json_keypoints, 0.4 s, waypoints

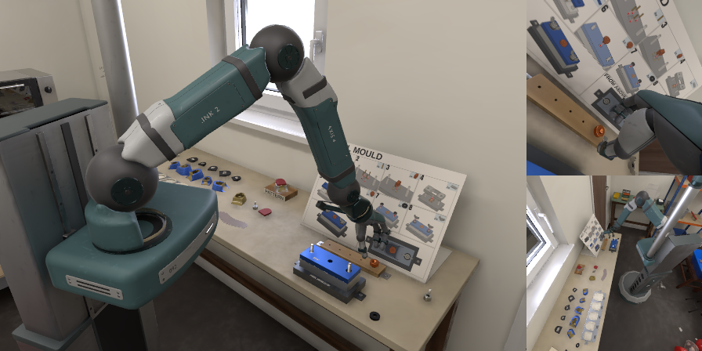R 464 413 74, 15 -10 -98, 52 85 -1, 46, tips 15 18 125, 24 78 126, 6 79 126. Base. Camera 479 -449 682, -31 85 -43, 94 34 -2
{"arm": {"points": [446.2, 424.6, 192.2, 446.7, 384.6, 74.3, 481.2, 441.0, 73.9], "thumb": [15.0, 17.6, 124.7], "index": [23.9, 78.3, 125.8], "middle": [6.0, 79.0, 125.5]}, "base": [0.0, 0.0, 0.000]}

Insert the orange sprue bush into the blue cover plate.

{"arm": {"points": [456.5, 430.4, 170.8, 459.0, 395.3, 52.7, 488.8, 443.1, 52.5], "thumb": [15.2, 24.2, 123.1], "index": [23.9, 71.3, 124.6], "middle": [6.0, 72.7, 124.3]}}
